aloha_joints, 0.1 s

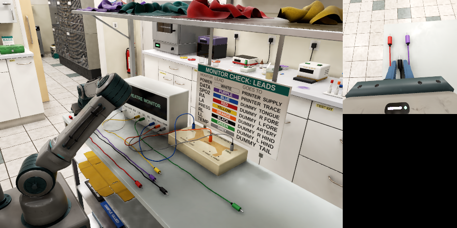R joints 21 46 89 119 -48 35 -4, 351 403 883, -3 57 -82, 100 5 0, 19. Torso joints 352. Base. Camera -20 -827 1437, 56 72 -40, 79 -61 1
[0.361, 0.811, 1.555, 2.074, -0.839, 0.613, -0.062, 0.17, 0.352, 0.000, 0.000, 0.000]

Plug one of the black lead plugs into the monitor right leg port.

[0.354, 0.812, 1.538, 2.082, -0.849, 0.597, -0.058, 0.17, 0.352, 0.000, 0.000, 0.000]
